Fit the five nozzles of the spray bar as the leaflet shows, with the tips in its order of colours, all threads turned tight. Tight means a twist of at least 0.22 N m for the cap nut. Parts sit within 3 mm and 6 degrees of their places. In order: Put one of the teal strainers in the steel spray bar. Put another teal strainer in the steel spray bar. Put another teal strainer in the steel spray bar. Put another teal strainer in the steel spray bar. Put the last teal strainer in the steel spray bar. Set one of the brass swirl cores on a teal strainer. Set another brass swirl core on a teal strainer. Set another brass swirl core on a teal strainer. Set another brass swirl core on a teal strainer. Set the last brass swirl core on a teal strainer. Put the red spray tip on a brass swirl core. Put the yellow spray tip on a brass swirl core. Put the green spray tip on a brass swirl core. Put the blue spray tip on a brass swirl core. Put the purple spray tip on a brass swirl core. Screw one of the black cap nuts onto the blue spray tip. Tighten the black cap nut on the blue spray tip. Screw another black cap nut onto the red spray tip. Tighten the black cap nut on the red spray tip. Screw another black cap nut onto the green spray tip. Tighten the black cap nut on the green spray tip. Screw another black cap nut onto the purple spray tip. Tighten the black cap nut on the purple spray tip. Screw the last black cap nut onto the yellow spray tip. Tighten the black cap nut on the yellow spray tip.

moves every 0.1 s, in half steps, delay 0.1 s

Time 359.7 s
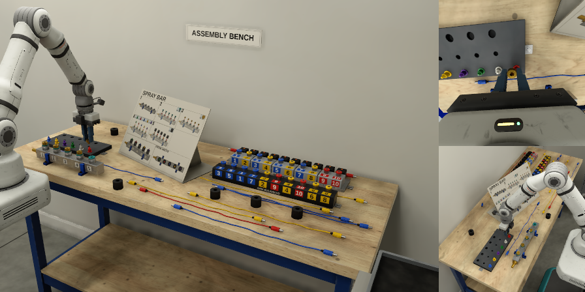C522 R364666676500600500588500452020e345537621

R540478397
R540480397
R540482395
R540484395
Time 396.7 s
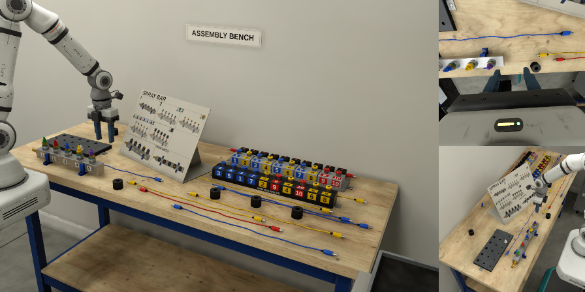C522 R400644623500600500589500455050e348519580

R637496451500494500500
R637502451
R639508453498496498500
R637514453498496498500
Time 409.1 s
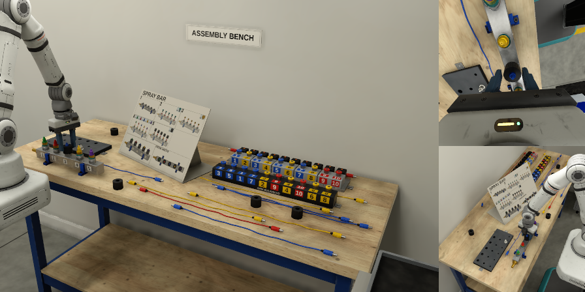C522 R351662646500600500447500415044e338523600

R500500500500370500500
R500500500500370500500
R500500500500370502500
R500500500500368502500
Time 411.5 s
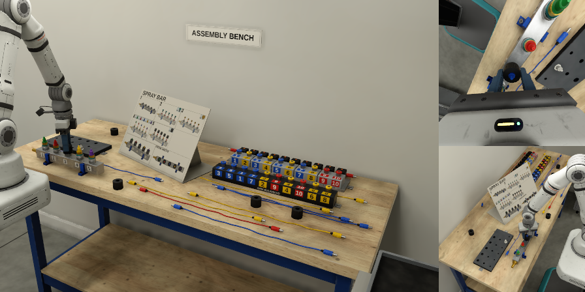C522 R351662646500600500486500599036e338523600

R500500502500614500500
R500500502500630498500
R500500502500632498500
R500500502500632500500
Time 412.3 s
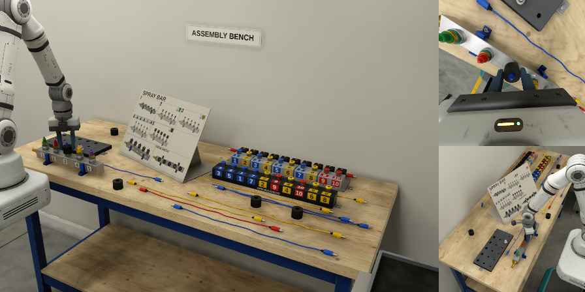C522 R351662646500600500600500506036e338523601

R500500502500632498500
R500500502500632498500
R500500502500630498500
R500498502500630498500
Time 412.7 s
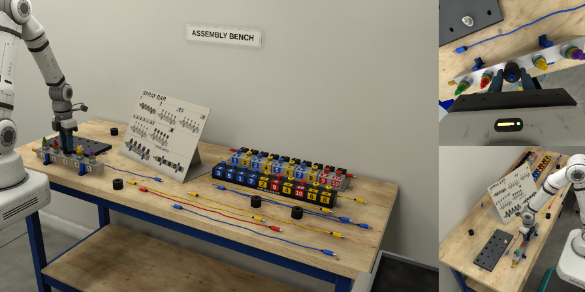C522 R351662646499600500574500433036e338523601

R500498502500632498500
R500498502500632498500
R500498502500632498500
R500498502500630500500
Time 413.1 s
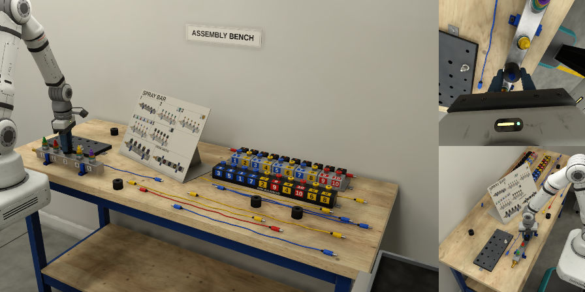C522 R351662646500600500483500401036e338523600

R500498502500630500500
R500498502500632500500
R500498502500632500500
R500498502500632500500
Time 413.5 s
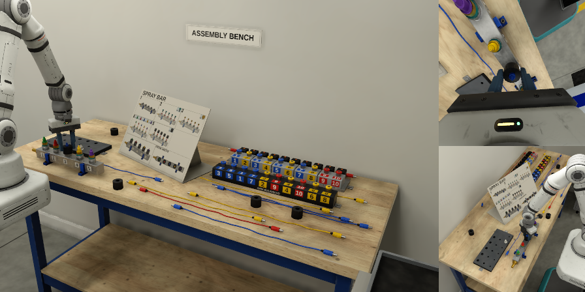C522 R351663646500600500412500452036e338523601

R500498502500604500500
R500498502500556500500
R500498502500518500500
hold
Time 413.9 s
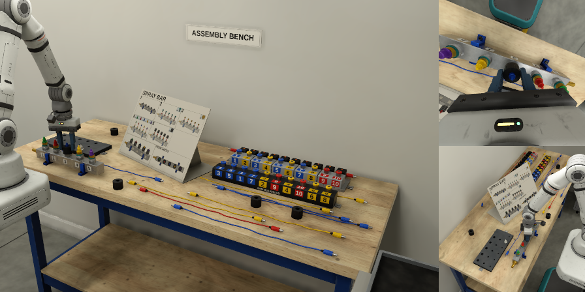C522 R351663646500600500400500508036e338523601

hold
R500498502500500500510
R500498502500500500508
hold
hold
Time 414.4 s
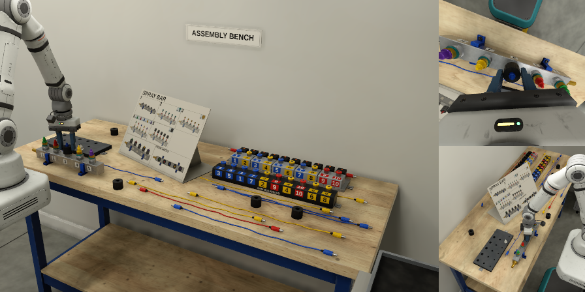C522 R351663646500600500400500509038e338523601

R500500498500490500500
R500500498500450500500
R500500500500404500500
R500500500500376500500
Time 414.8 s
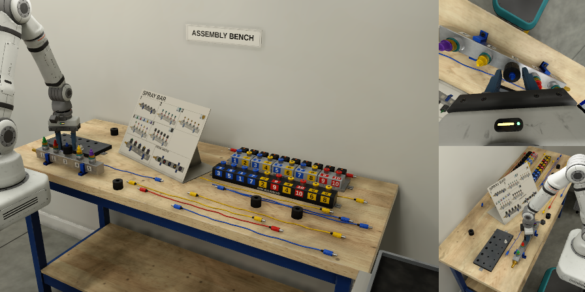C522 R351662646500600500401500487044e338523601

R500500500500370502500
R500500498500370502500
R500500500500370500500
R500500500500370500500
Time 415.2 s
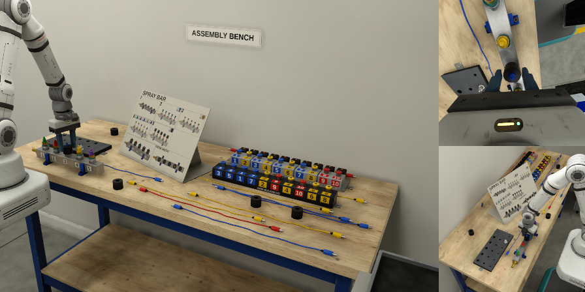C522 R351663646500600500447500415044e338523601

R500500500500368500500
R500500500500368500500
R500500500500370500500
R500498500500370500500
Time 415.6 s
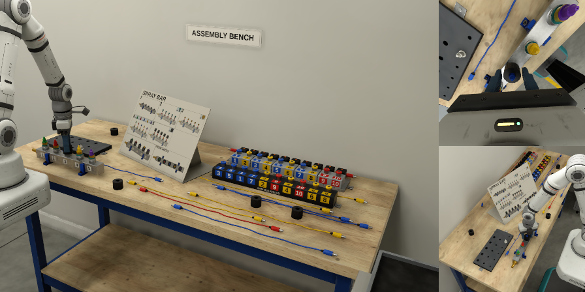C522 R351663646500600500534500406044e338523601

R500498500498370502500
R500500500498370500500
R500500500500370500500
R500500500500370500500
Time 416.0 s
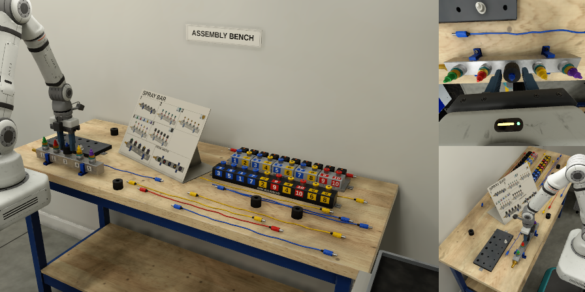C522 R351662646500600500590500457044e338523601

R500498498500370502500
R500500500500368502500
R500500500500368500500
R500500500500370500500
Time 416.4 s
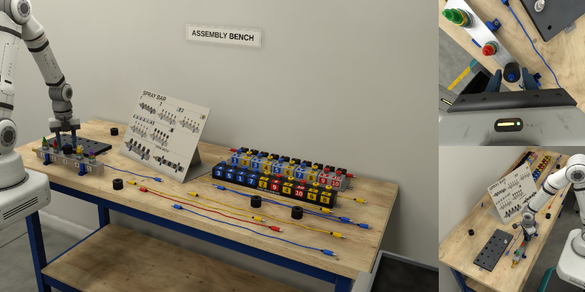C522 R351662646500600500584500554044e338523601

R500500500500378500484
R500500500500420500500
R500500500500466500500
hold
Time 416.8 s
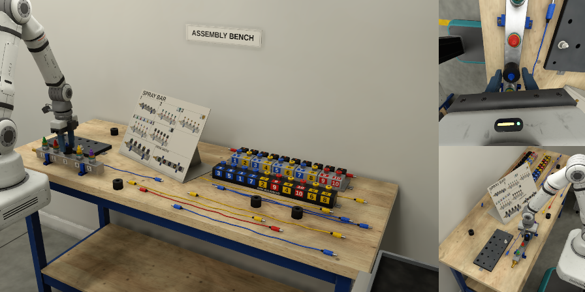C522 R351663646500600500531500595039e338523601

hold
hold
R500498500500508500500
R500498500500550500500
R500500500500596500500
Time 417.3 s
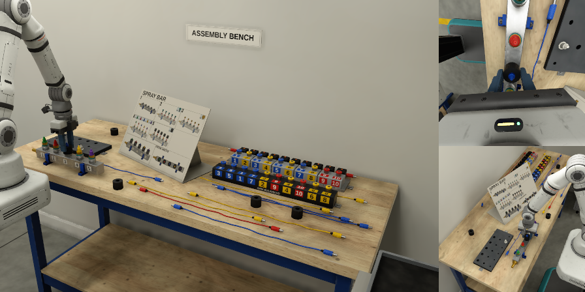C522 R351663646500600500534500594036e338523601

R500500500500624500500
R500500500500630500500
R500498500500630498490
R500498500500630498500
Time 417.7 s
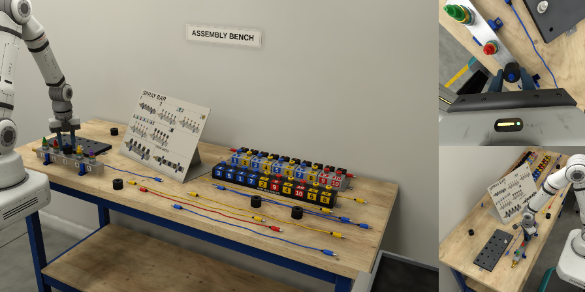C522 R351663646500600500588500548036e338523601

R500498500500630498500
R500498500500632498500
R500498500500632498500
R500498500500630498500
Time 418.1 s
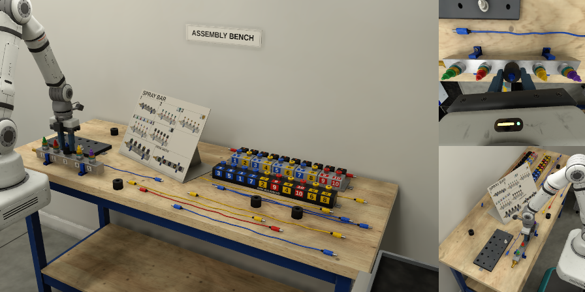C522 R351663646499600500587501451036e338524601

R500498500500630498500
R500498500500630498500
R500498500498630498500
R500498500498630498500
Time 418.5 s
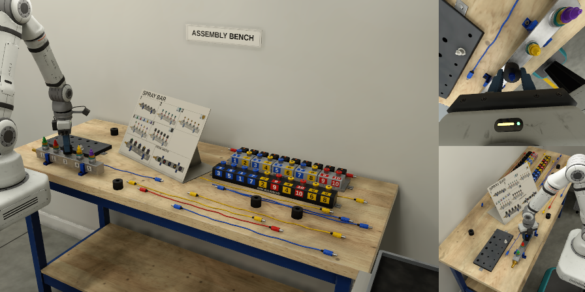C522 R351663646500600501517501401036e338523601

R500498500498632498500
R500498500498632500500
R500498502500630500500
R500498502500630500500
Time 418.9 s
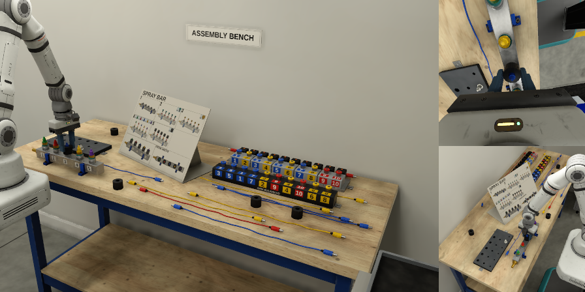C522 R351663646500600500433500425036e338523601

R500498502500632500500
R500498502500624500500
R500498502500582500500
hold
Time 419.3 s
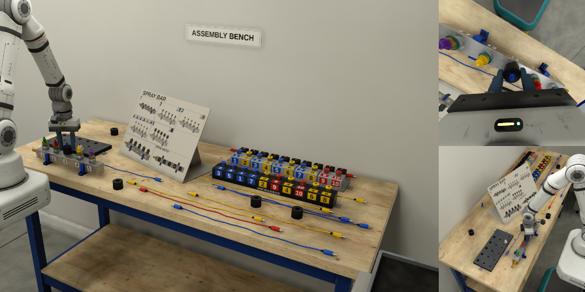C522 R351663646500600500400500501036e338523601

hold
R500498502500500500500
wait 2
R500498502500500500510
R500498502500500500508
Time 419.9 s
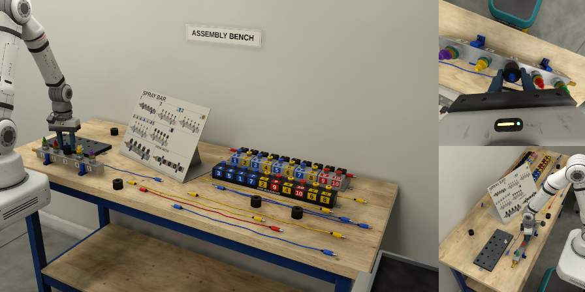C522 R351663646500600500400500508036e338524601

R500498500
hold
R500500498500472500500
R500500500500424500500
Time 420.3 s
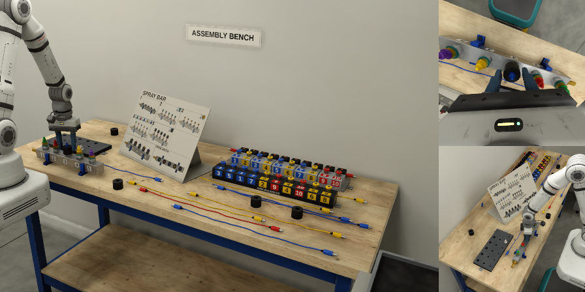C522 R351663646500600500400500508044e338523601

R500500500500386500500
R500500500500372500500
R500500500500370500500
R500500500500370500500
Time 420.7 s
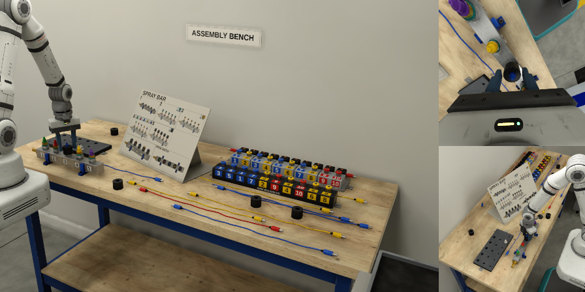C522 R351663646500600500422500437044e338523601

R500500500498370500500
R500500500498370502500
R500500500500370502500
R500498498500370502500
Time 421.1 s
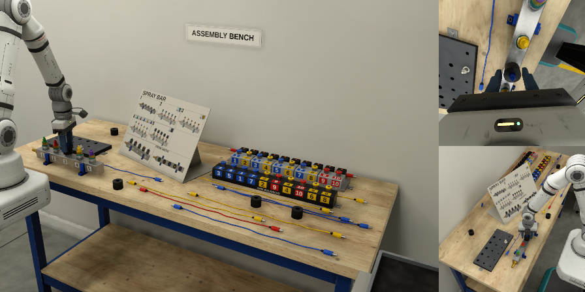C522 R351663646500600500501500400044e338524601

R500498498500370500500
R500500500500368500500
R500500500500368500500
R500500500500370502500
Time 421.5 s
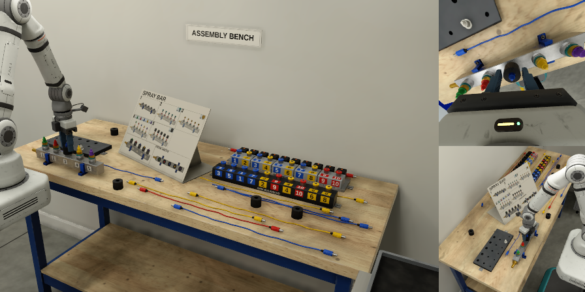C522 R351663646500600500579500439044e338523601

R500498500500370502500
R500500500500370500500
R500500500500370500500
R500500500500370500500
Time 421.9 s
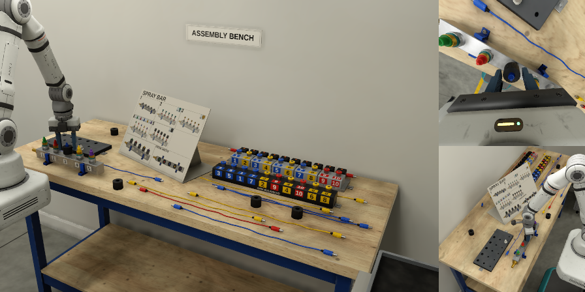C522 R351663646500600500597500523044e338523601

R500500500500370500500
R500500500500368500500
R500500500500396500484
R500498500500444500500
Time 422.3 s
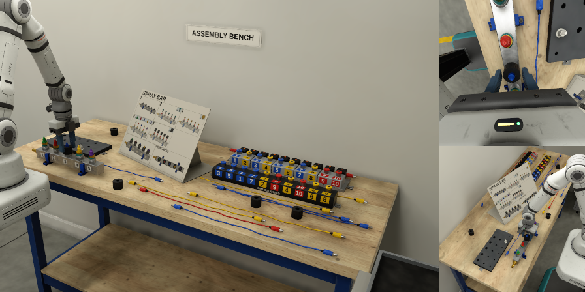C522 R351663646500600500543500590044e338523601

hold
R500498500500498500500
hold
hold
R500498500500528500490
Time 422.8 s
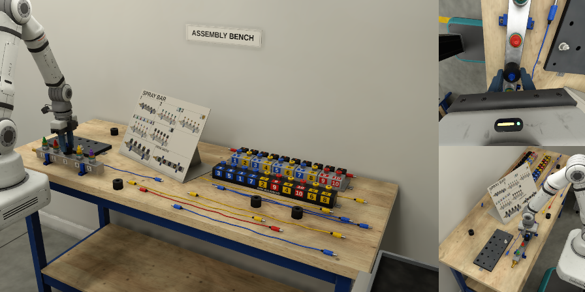C522 R351663646500600500530500596036e338523601

R500498500500574500500
R500498500500612500500
R500498500500626500500
R500498500500630500500
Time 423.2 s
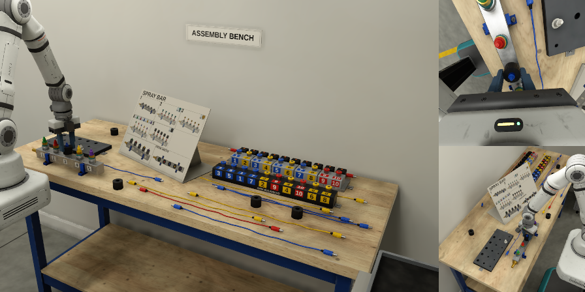C522 R351663646500600500574500567035e338524601

R500498500500630498500
R500498500500630498500
R500498500500630498500
R500498500500630498500
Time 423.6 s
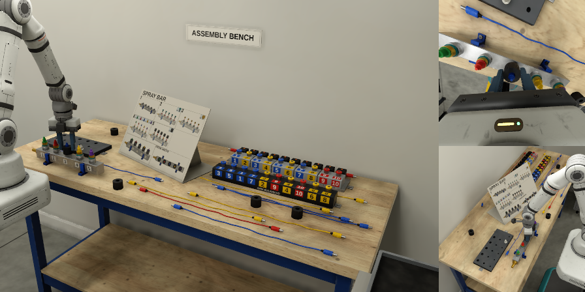C522 R351663646500600500599500485035e338524601

R500498500500630498500
R500498500500628498500
R500498500500628498500
R500498500498630498500
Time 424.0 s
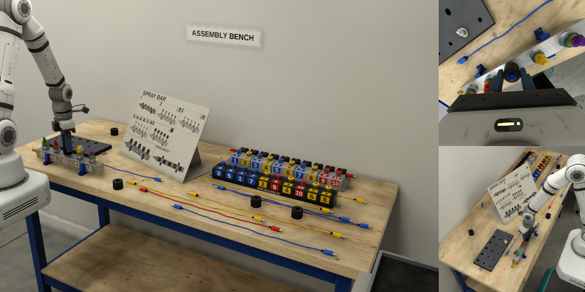C522 R351663646500600501550500414035e338524601

R500498500498630500500
R500498500500630500500
R500498500500630500500
R500498500500630500500
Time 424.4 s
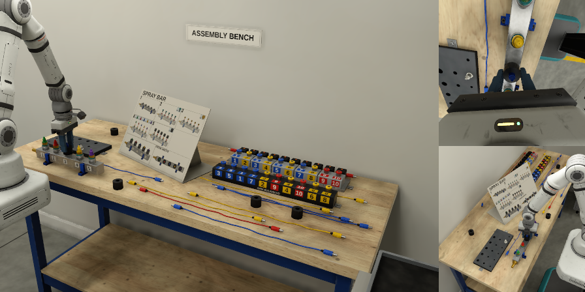C522 R351663646500600500464500407035e338524601

R500498500500630500500
R500496500500614500500
R500498500500588500490
R500498500498560500500
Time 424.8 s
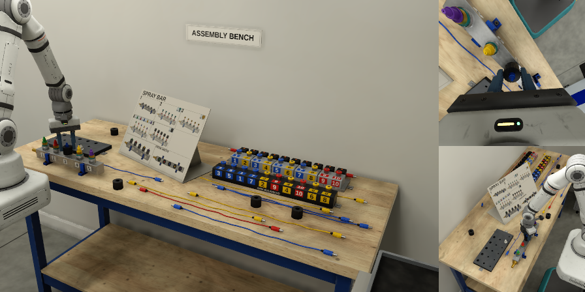C522 R351663646500600501408500461036e338523601

R500498500498538500500
R500498502500522500500
R500498500500512500500
hold
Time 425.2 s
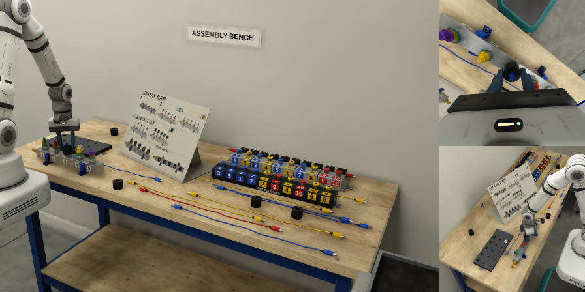C522 R351663646500600500401500483036e338523601

hold
hold
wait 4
R500496500500508500500
R500496500500514500500
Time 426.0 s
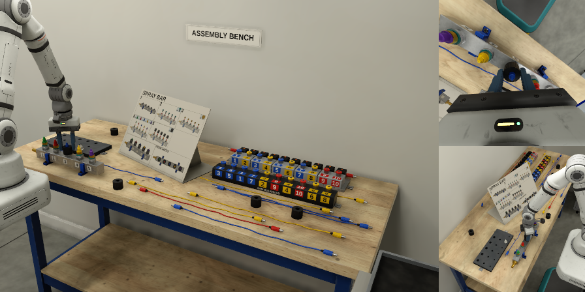C522 R351663646500600500401500484036e338524601

R500496500500518500500
R500496500500516500500
hold
R500496500500506500500
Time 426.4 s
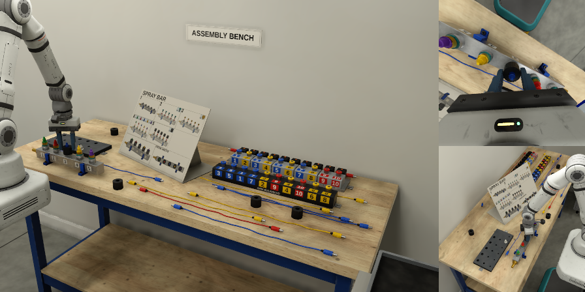C522 R351663646500600500400500492036e338524601

hold
hold
R500496500500502500511
hold
hold
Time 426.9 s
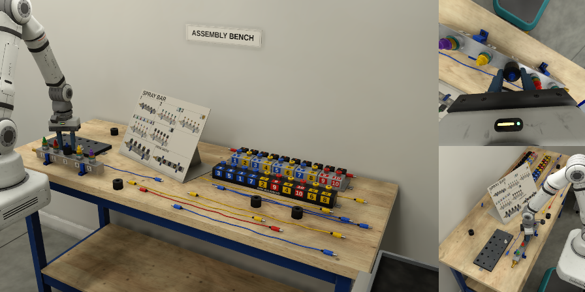C522 R351663646500600500400500494036e338524601

hold
R500498500500500500503
R500484500500490500500
R500464498500478500500
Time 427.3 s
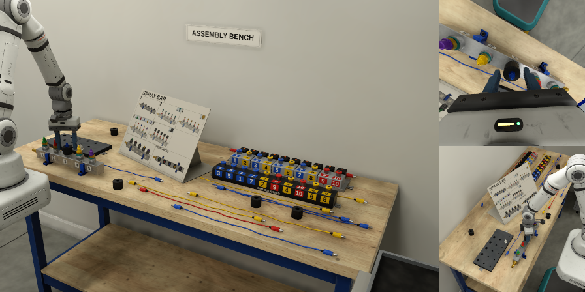C522 R351662646500600500400500494050e338523600

R506442494500460500500
R516432488500444500500
R547442467500432500500
R577460442500426500500
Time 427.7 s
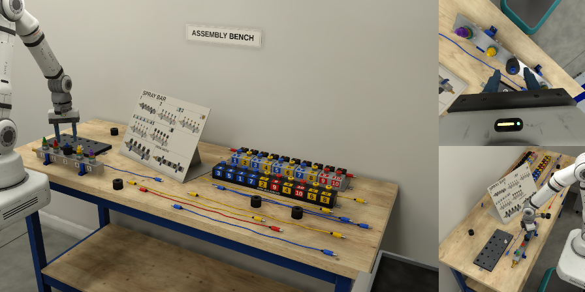C522 R353652645500600500405500470050e336519591

R601482426500424500500
R609498422500422500500
R610514420500422500500
R610522420498422500500
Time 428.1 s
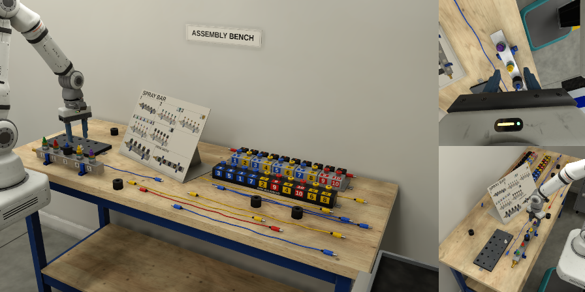C522 R370647632500600501432501427050e339517581

R610530420498424500500
R609538422500424498500
R607548424500422498500
R601556426500422498500
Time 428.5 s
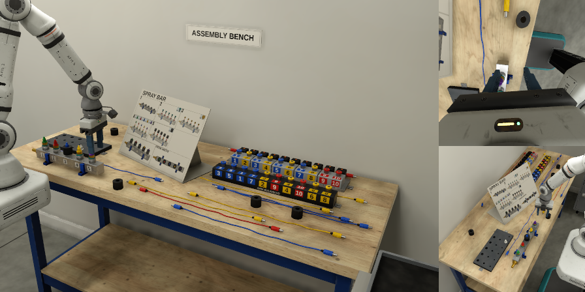C522 R389651618499600500472500404050e349519580

R585566438498426498500
R567570453498434498500
R539560473500448500500
R520542488500466500500
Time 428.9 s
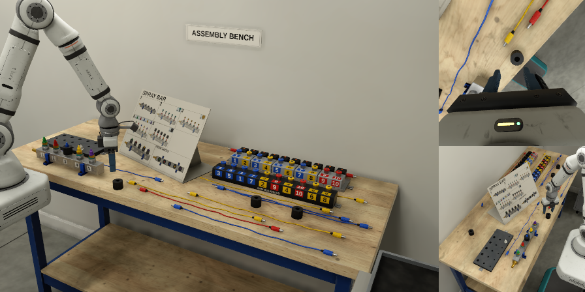C522 R407663604500600500523500403050e367525581

R504522496500482498500
hold
hold
hold
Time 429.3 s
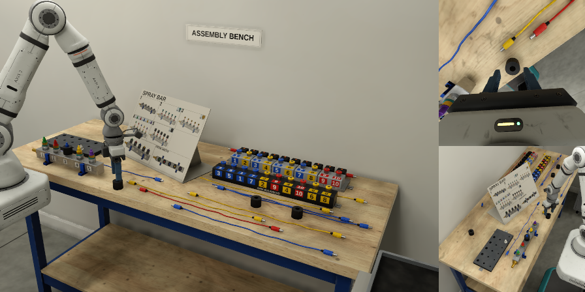C522 R411670601500600500544500410050e373528583

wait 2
R500500500
hold
R502502500
hold
R500500500
hold
